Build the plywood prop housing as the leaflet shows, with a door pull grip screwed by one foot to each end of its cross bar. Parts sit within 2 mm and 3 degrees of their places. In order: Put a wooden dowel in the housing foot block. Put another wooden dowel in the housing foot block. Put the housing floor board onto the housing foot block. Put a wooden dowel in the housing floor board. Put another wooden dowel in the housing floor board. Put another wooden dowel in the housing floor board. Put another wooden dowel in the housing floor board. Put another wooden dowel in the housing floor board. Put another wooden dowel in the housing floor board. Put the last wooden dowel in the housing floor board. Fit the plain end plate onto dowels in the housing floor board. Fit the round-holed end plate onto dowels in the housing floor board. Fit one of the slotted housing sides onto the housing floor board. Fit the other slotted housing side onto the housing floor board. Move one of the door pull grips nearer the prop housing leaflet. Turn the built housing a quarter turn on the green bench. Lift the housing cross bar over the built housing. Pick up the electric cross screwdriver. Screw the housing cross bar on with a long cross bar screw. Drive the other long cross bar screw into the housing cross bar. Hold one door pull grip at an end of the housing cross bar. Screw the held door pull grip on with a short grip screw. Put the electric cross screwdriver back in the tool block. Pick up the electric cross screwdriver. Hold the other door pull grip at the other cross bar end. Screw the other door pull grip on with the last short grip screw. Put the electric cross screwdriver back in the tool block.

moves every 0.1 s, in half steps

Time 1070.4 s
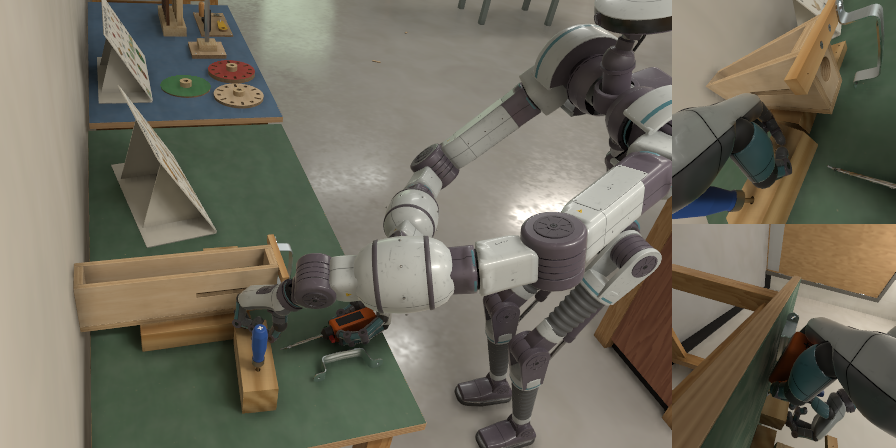C536 R536761502414537464537497407035t526531654i530588655m505586654e606737654 L488752484496600493590501456000t524454634i527429635m509446592e621665471

R495498498
R495498498
R495500498
hold
hold
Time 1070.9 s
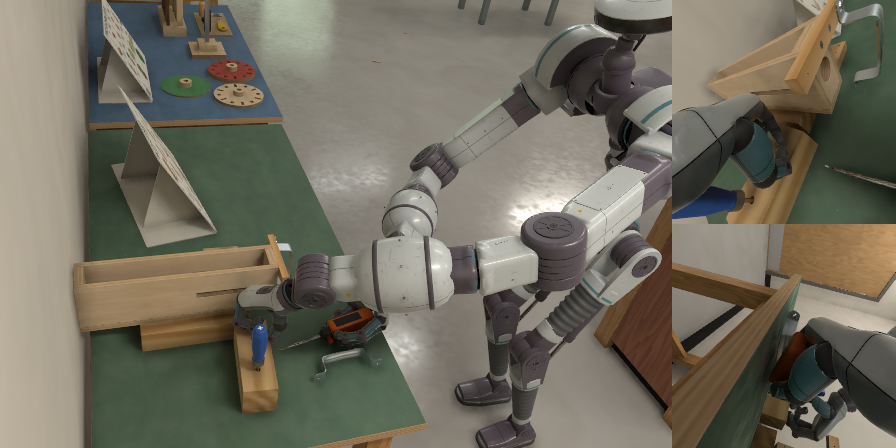C536 R535761502414537464537497407035t526531654i530588655m505586654e605736653 L488752484496600493590501456000t524454634i527429635m509446592e621665471

R500498500
hold
hold
R497498499
R495498498
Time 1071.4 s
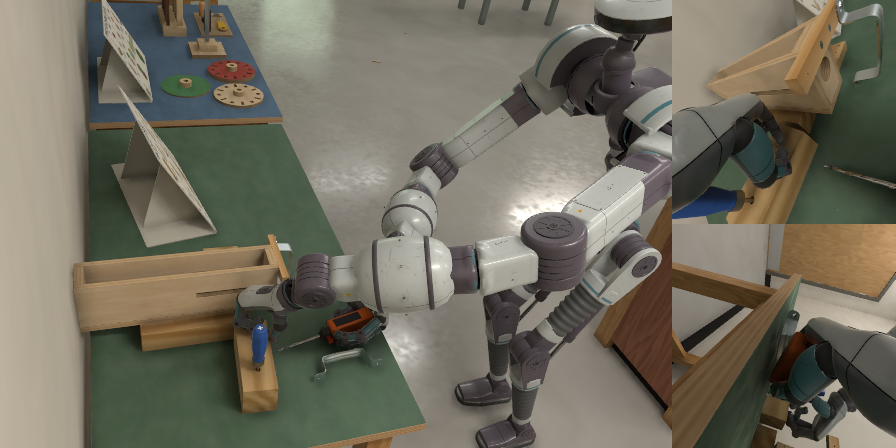C536 R535761502414537464537497407035t526531654i530588655m505586654e605736653 L488752484496600493590501456000t524454634i527429635m509446592e621665471

R492498497
R492500497
R495498498
R495498498
R492498497
